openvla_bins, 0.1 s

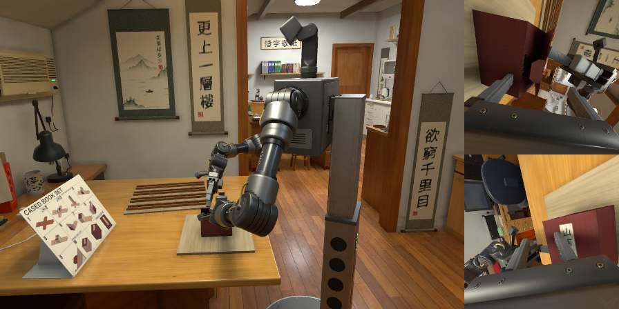R -104 206 1360, -18 80 -58, -3 58 81, 50. L -44 229 1345, -3 5 100, -3 -100 4, 110. Base. Camera 706, -2 -97 -25

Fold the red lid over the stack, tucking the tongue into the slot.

128 128 130 128 128 128 116 128 128 128 128 128 128 254 128 128 128
